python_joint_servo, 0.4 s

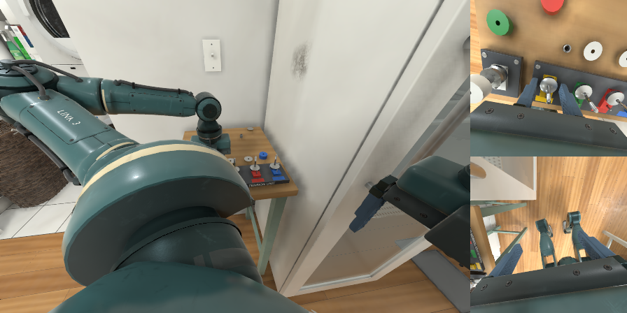R joints 111 5 -77 105 -66 98 -76, 283 56 167, 0 0 -100, 0 -100 0, 110. L joints 63 134 -69 136 104 -78 77, 169 462 39, 0 0 -100, 95 -30 0, 44. Torso joints 255. Base. Head 65 36. Camera 67 79 379, 34 73 -59, 90 -43 0
right.servo_j([1.932, 0.081, -1.340, 1.831, -1.151, 1.714, -1.319])
right.gripper.move(0.110)
left.servo_j([1.102, 2.330, -1.202, 2.376, 1.807, -1.357, 1.347])
left.gripper.move(0.044)
torso.move(0.255)
base.move(0.000, 0.000, 0.000)
head.move(1.130, 0.630)

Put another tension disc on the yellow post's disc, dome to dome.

left.servo_j([1.126, 2.343, -1.048, 2.332, 1.925, -1.498, 1.323])
head.move(1.129, 0.630)
